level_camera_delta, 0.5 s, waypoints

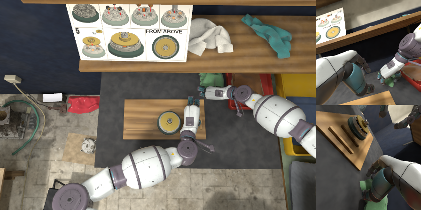R 287 1176 390, 0 89 45, -100 -4 7, 50, tips 22 23 153, 30 93 155, 6 93 154. L 183 1027 256, 27 82 51, 11 50 -86, 42, tips 21 -27 153, 30 -89 154, 6 -89 155. Base. Camera 1209, 0 97 26, 100 0 0

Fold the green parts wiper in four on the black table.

R500513508499497501499t500501500i500499500m500499500 L500500500500500500501t500500500i500500500m500501500 B500500500
